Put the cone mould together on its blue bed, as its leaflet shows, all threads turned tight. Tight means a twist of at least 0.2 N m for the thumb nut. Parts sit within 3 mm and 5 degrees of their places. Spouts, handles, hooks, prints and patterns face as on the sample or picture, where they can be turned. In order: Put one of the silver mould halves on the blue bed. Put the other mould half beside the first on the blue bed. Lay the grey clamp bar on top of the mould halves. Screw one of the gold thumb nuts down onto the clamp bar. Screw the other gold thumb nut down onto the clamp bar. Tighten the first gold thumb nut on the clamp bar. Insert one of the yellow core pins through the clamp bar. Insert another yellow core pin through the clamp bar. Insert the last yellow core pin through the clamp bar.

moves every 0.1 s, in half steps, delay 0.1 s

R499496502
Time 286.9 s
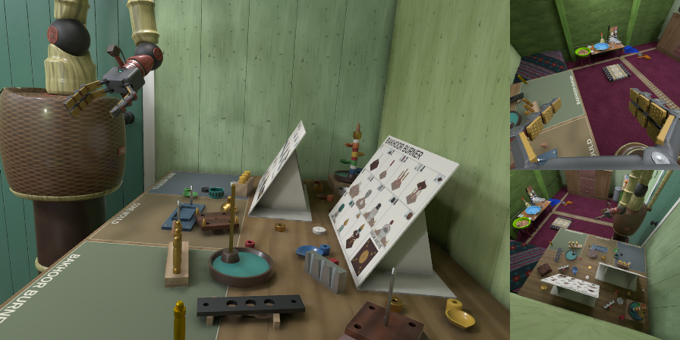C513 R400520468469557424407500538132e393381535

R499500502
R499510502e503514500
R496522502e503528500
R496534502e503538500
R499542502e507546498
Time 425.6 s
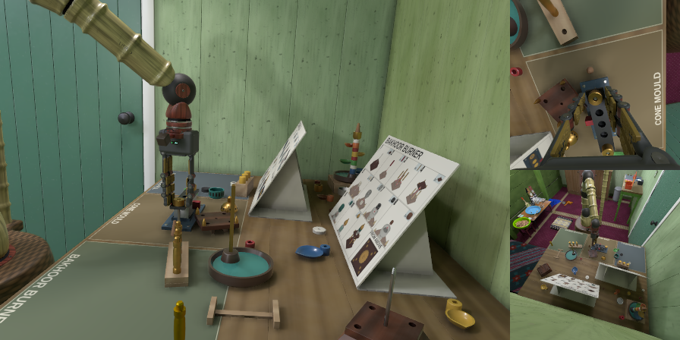C513 R455573470500600500400500502042e374448433

R500498497498392499500
R500498497500392500474
R498498499500394500500
R498498499501408498500
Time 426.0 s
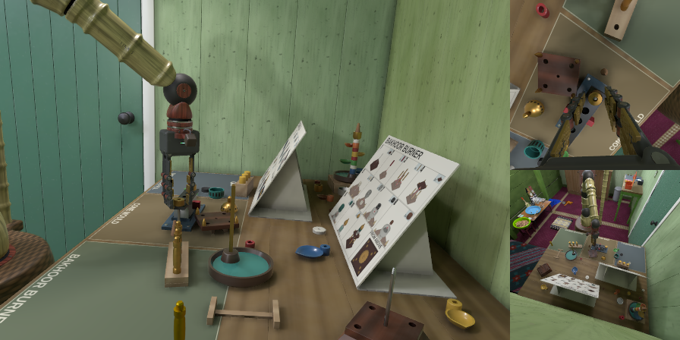C513 R455572470500600500428500431042e374448433

R496498499501480498500
R497498497500558500500
R498498499500600500500
R500498497500608500500
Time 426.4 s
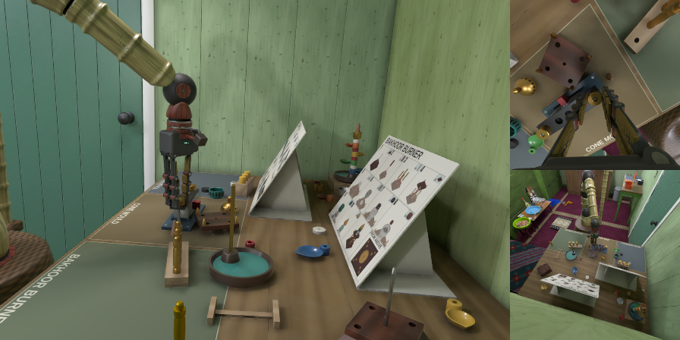C513 R455572470500600500433500426028e374448433

R500498497501608498500
R500498497501608498500
R500498497500608500500
R500498497500608500500
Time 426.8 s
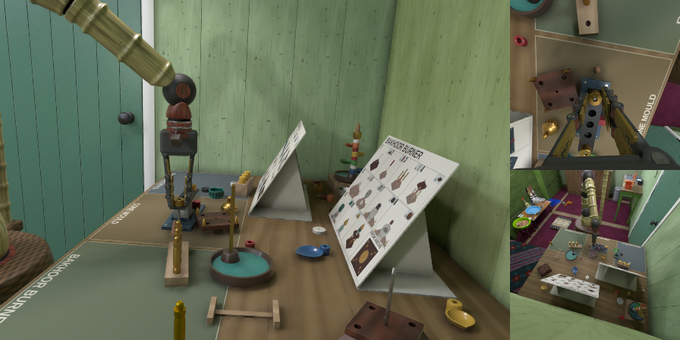C513 R455572470501600500400501494027e374448433

R500498497501608498500
R500498497501608498500
R500498497500608500500
R498498496500608500500
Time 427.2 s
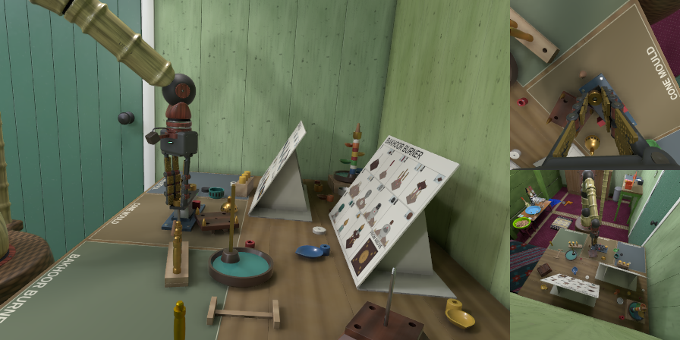C513 R455572470501600500425501566027e373448433

R498498496498608499500
R498498496498610499500
R498498496498610499500
R497498497498610499500
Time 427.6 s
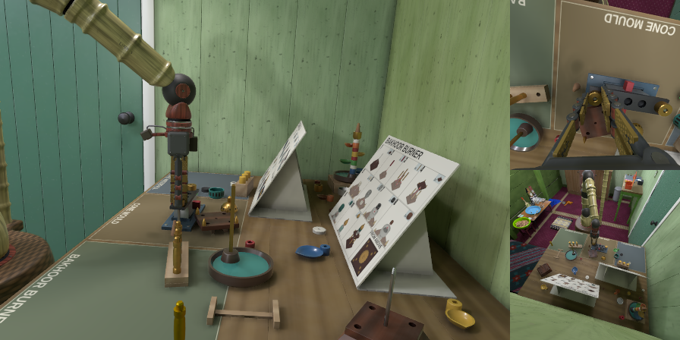C513 R455572470501600500493500600027e373448433

R497498497498610499500
R497498497498610499500
R497498497498610499500
R497498497498612499500
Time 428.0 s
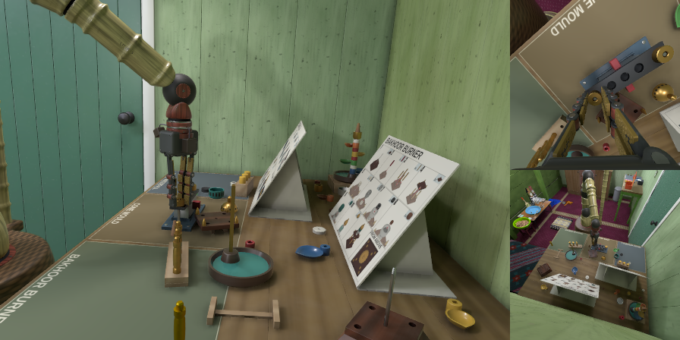C513 R455572470501600499565500576029e374448433

R498500499500612500500
R498500499500606500500
R498500496500570500500
hold
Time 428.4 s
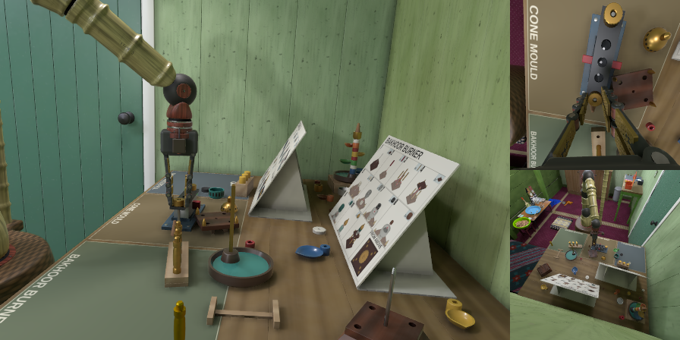C513 R455572471500600499599500511029e374448433

hold
hold
R497498497498524499500
R497498497498544499500
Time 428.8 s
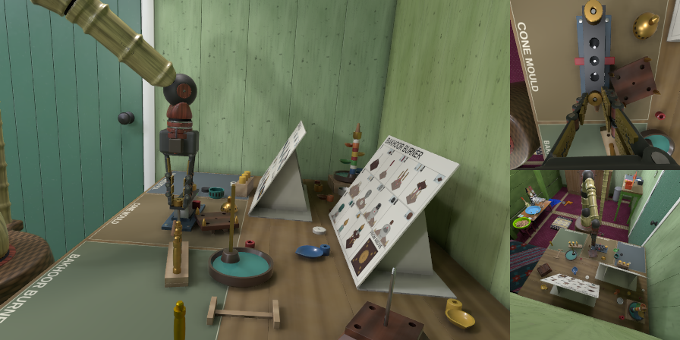C513 R455572470500600500600500498028e374448433

R498498499500534500500
hold
R498498499500506500500
hold
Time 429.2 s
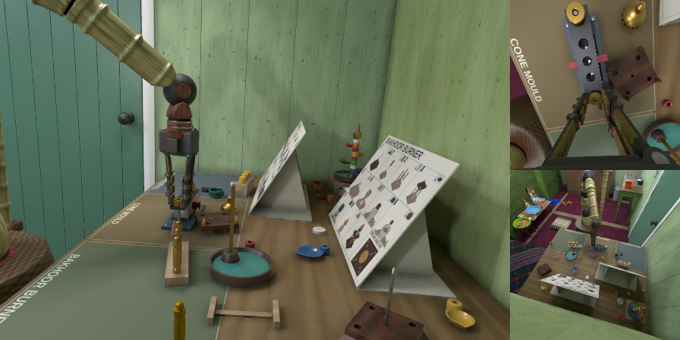C513 R455572470500600499598500478027e374448433

hold
R498498499500504500511
hold
hold
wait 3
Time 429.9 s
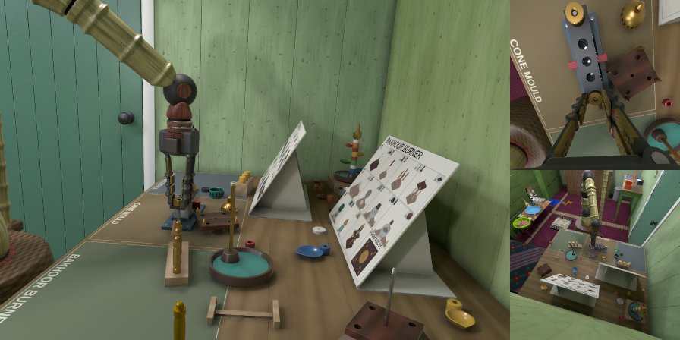C513 R455572470500600499597500477035e374448433

hold
hold
hold
R497492497
R498476499
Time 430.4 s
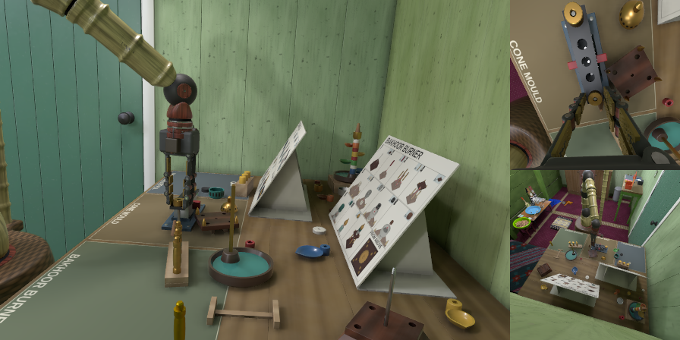C513 R455572470500600499597500477038e374448433

R502456504501500498497
R512440526507504495500
R525434550515508492500
R537442574519510490500
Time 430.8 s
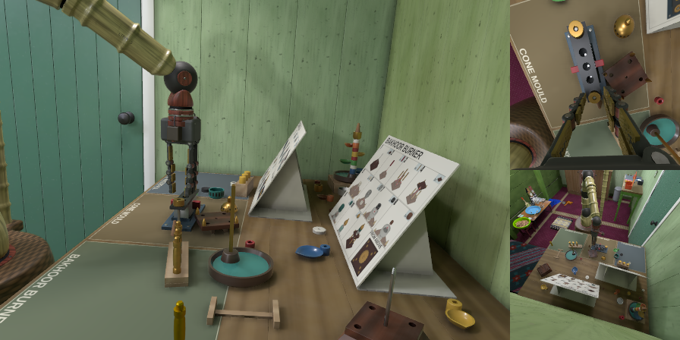C513 R458561476503600504596498474035e371447432

R544456587523510488500
R548466598524510487500
R549472600524512487500
R549480600526512488500
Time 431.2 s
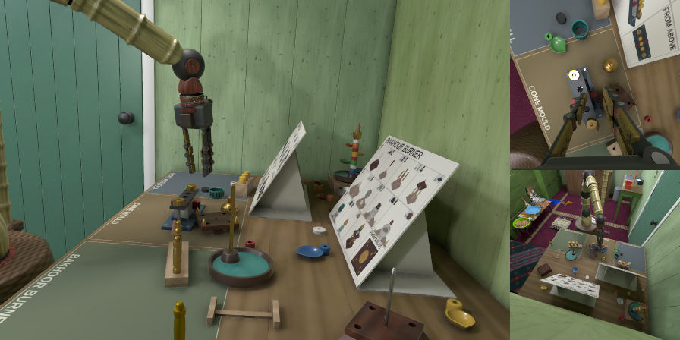C513 R466555493511598517594495467035e373447434

R549486600526512488500
R549492600529512488500
R548496601529510488500
R549500600528510489500
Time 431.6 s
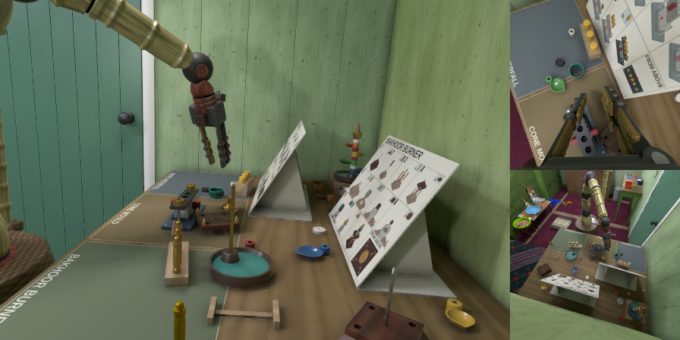C513 R478553518522591535590495457035e381450441

R549504600528510489500
R549512600528510489500
R547518596528510489500
R542530583526510491500
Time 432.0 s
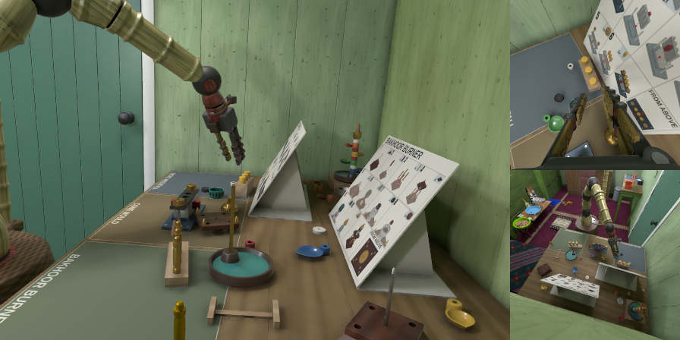C513 R488555537529583548587497451036e387455448

R534538565522508493500
R520536538514504496500
R507528516
R500514503
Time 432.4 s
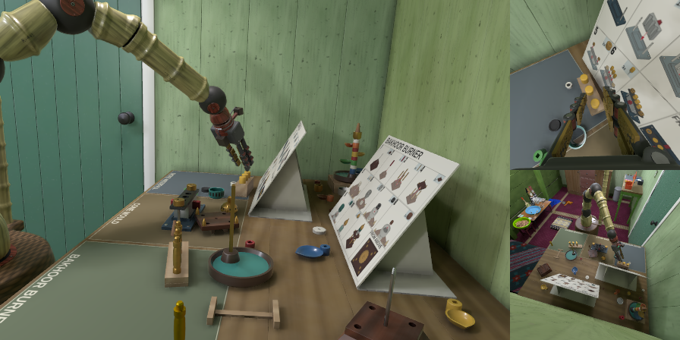C513 R494563549534576556585501447036e395462455

R497506497503500497500
hold
hold
hold
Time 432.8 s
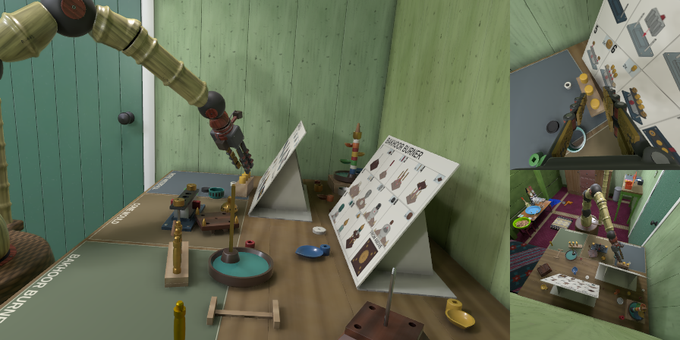C513 R494564549535575557585500447036e395463455

R498496499
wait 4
R498500499
R498508499
R496520499
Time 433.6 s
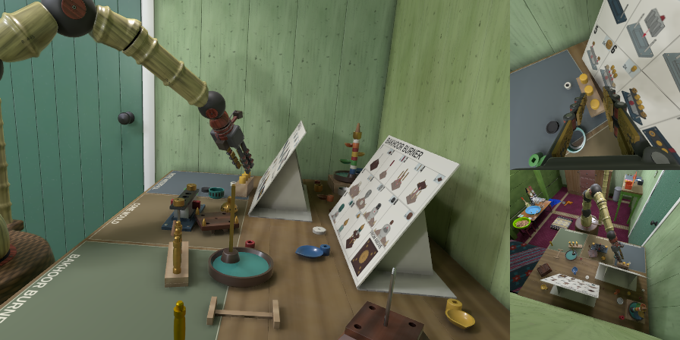C513 R494565550535575557585500447036e395463455

R496530499500502500500
R497534500
R498528499500500500477
R497518497
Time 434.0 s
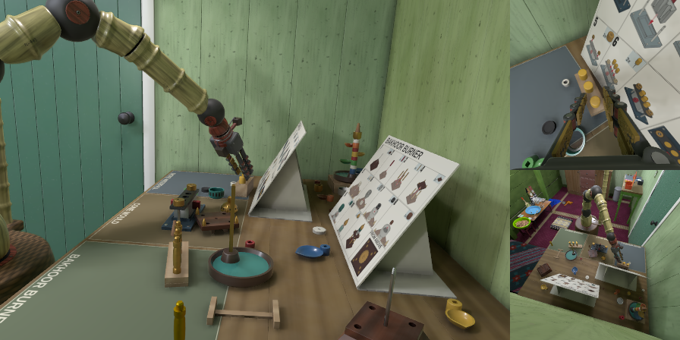C513 R494572550535575556585500447035e397467457

R497508497
hold
hold
hold
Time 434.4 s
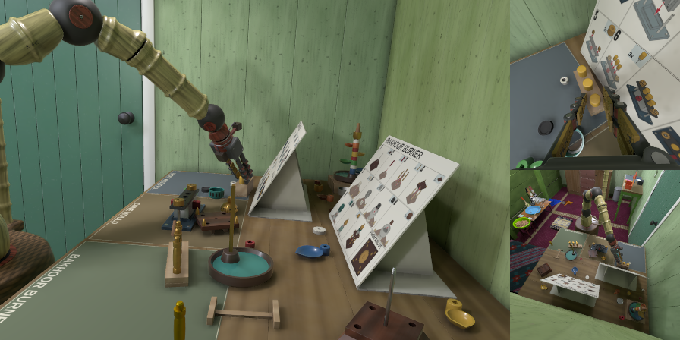C513 R494574550535575556585500447032e397467457

hold
hold
hold
hold
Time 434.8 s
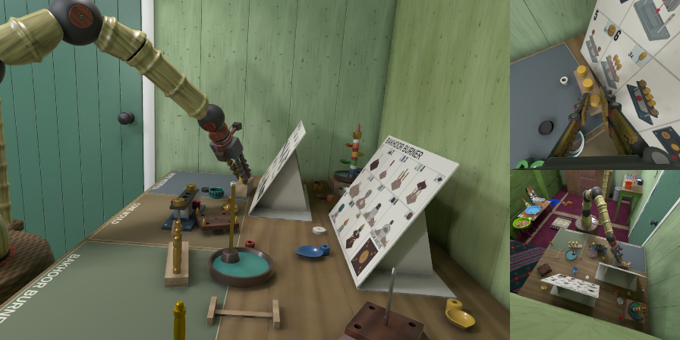C513 R494574550535575556585500447022e398467457

hold
R500492497
R500482497
R497472497
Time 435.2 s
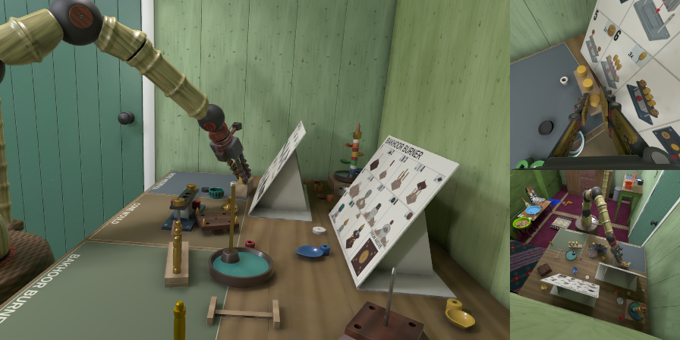C513 R494574550535575556585500447022e397467457

R497456497
R495444496
R489430485
R478428468
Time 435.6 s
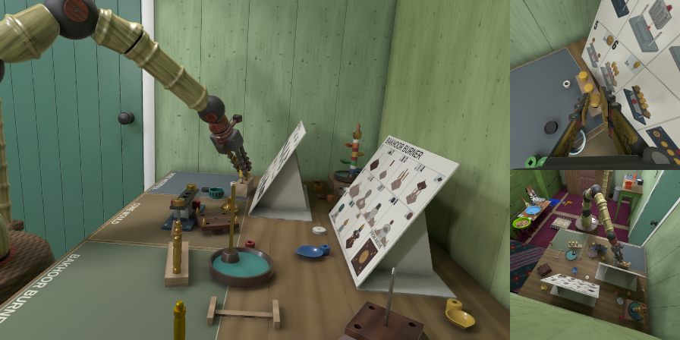C513 R494566550535575556585500447022e395464456

R463432448
R451446432
R441462421500500500500
R439472417
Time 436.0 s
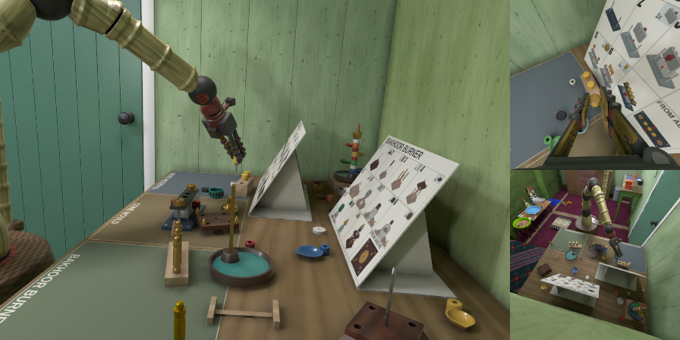C513 R487553540535574557585500447022e385455446

R439482414
R439488414499502502500
R438494413
R438500413
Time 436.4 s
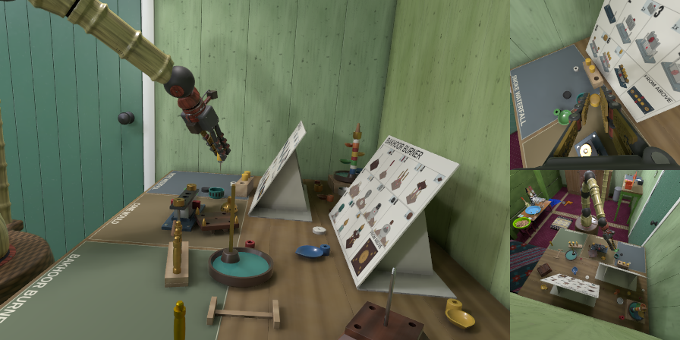C513 R474549522536574557584500446022e370450434

R438508413
R441516415
R447526426
R457536440
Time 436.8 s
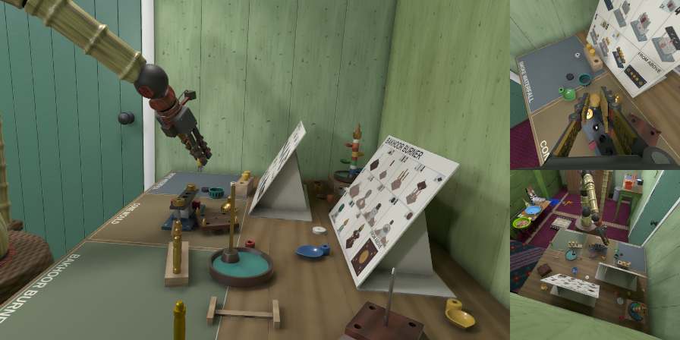C513 R462551504536574557584500446022e355449424

R473538461
R487530481
R495516493
R497504497
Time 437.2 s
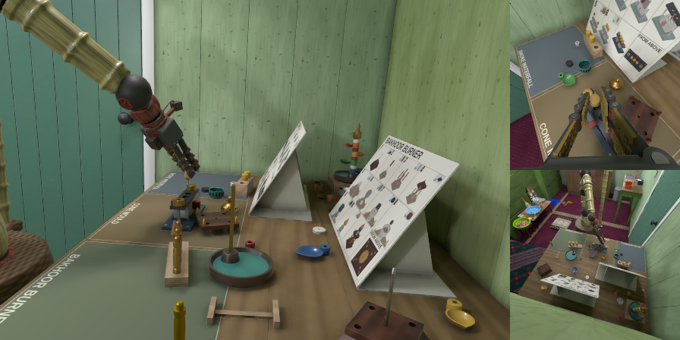C513 R456558496536574556584500446022e350451422

hold
hold
hold
hold
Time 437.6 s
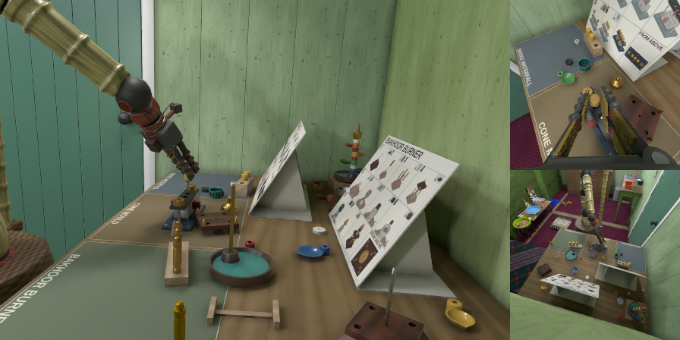C513 R456559496536575556584500446022e350451422

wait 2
R498500499
R498506499
R498516499501502498500
R497522500
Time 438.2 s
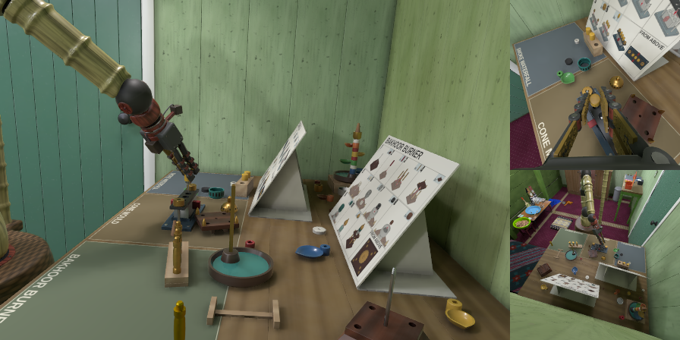C513 R456561496536574556584500446022e351452422

R496524499
R497524497
R497520497
R497516497
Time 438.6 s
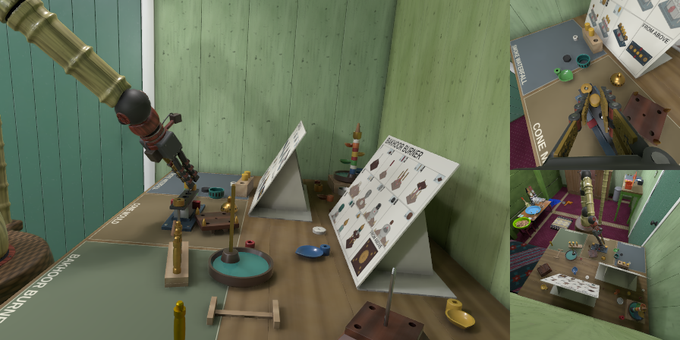C513 R455566496537574556584500445022e352453423

R498512499
R498510499
R498506499
R497502497
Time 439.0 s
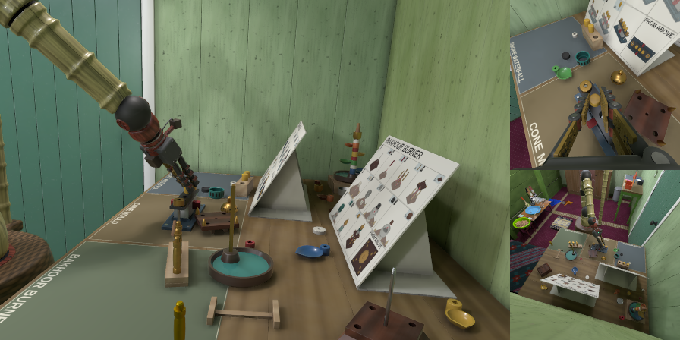C513 R455570496537574556584500445022e354455424

hold
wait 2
R498498499500500500510
R498498499500500500509
hold
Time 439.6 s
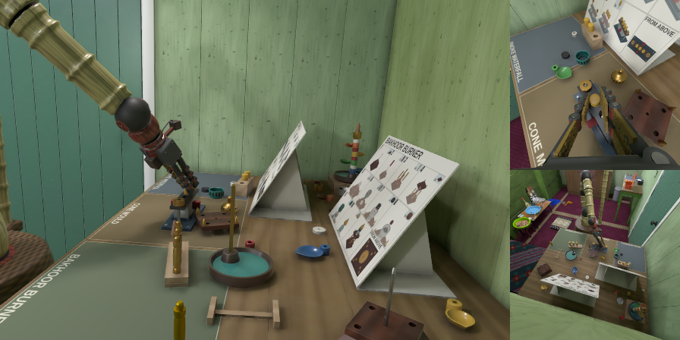C513 R455570496537574556584500445022e354455424

hold
hold
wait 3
R498494499
R498490499
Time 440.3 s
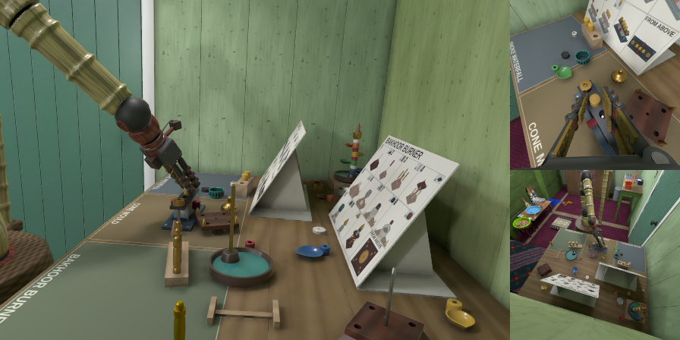C513 R455570496537574556584500445031e354455424

R497478497
R500464500
R508446512
R518436531500500500505
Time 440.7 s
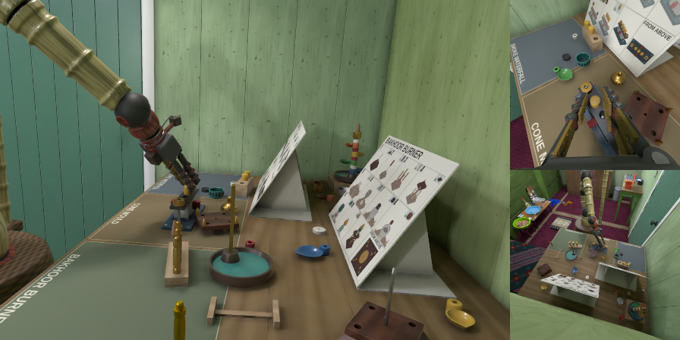C513 R456565496537574556584500445031e352452423

R533442554
R544454572501498498500
R552466581
R552474584
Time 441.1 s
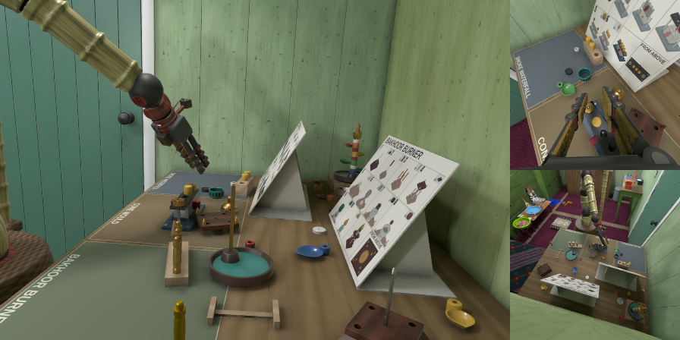C513 R464554509537574556584500446032e361449428

R552480584
R551486585
R552492584
R554496585503498500500
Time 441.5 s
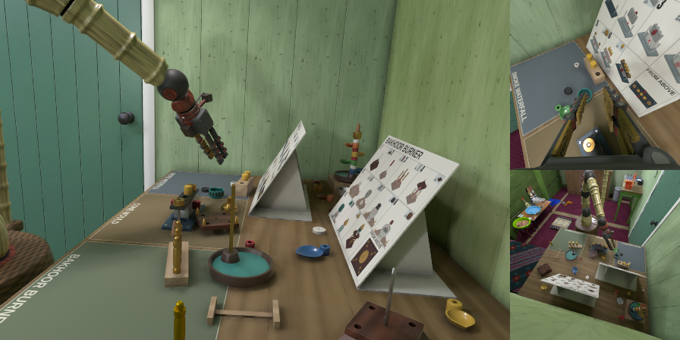C513 R474551525536574556584500446036e372449436

R554500585
R552506584
R549514584
R548522580503500497500
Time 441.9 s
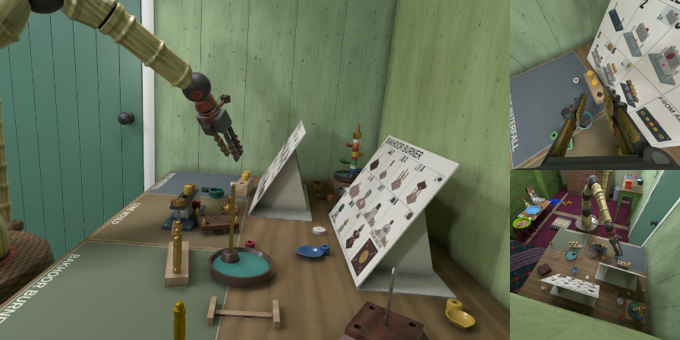C513 R487553546535574557585500447036e389456452

R542532568
R532538551
R516534527
R503526508
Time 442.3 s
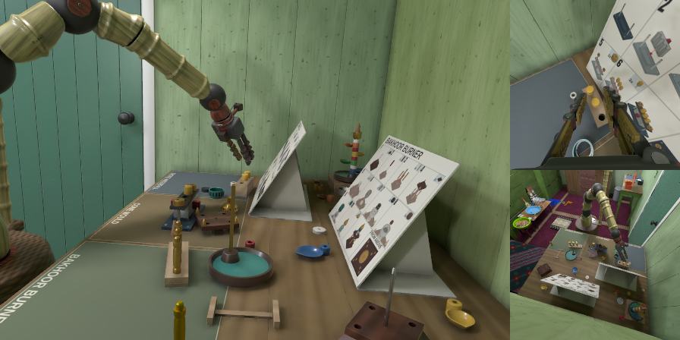C513 R495560559536574557585500447036e397462460

R498512499
hold
hold
hold
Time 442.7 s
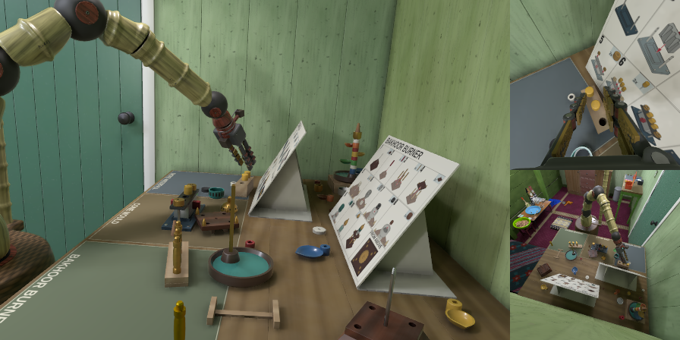C513 R496564560536573557584500447036e398464461

hold
hold
R498502496
R498508496
R498522496500498500500
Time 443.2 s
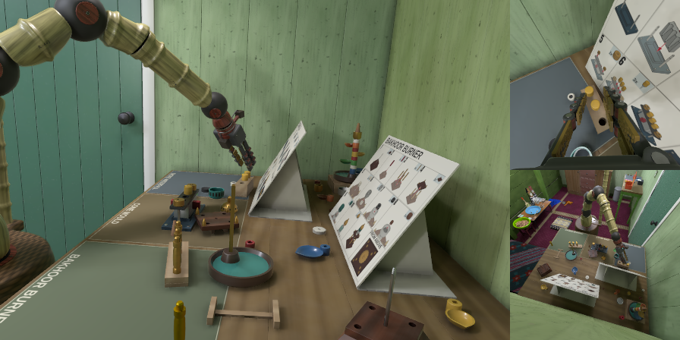C513 R496565560536573557585500447036e399465462

R498532496
R498536496
R498528499500500500476
R498516499
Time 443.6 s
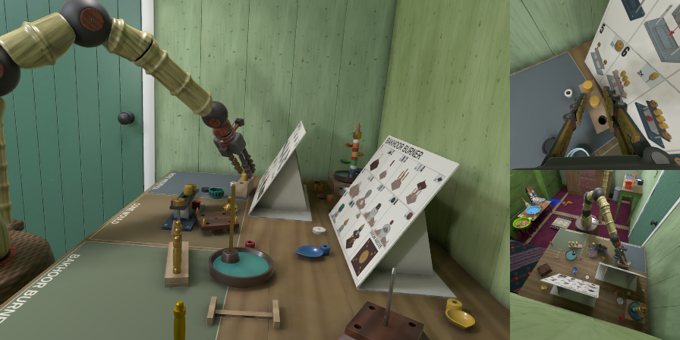C513 R496572560536574558585500447036e400467463

R497508497
hold
R497498497
hold
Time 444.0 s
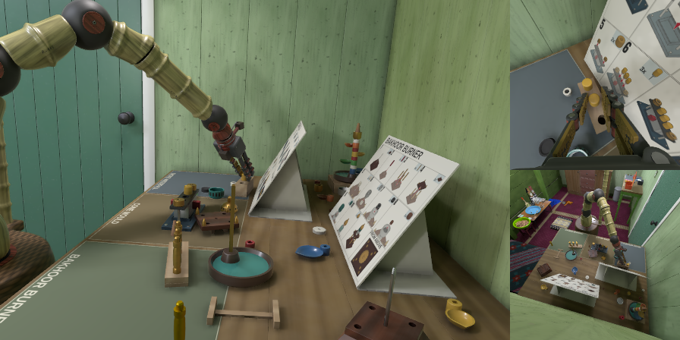C513 R496574560536574558585500447024e401469463

hold
hold
hold
R497496497
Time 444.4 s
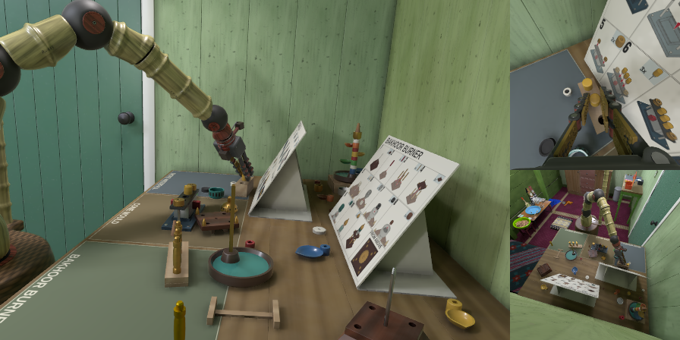C513 R496574560536574558585500447022e401469463

R497492497
R497482497
R498470499
R498452499
